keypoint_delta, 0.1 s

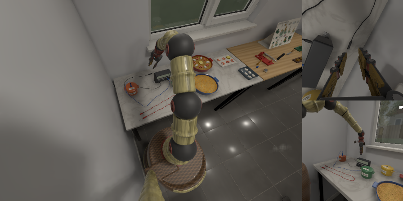R 13 720 826, -23 93 27, -73 -35 59, 34. Camera 887, 0 86 50, 100 0 0

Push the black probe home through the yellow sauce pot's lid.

R473533533513503469531515491
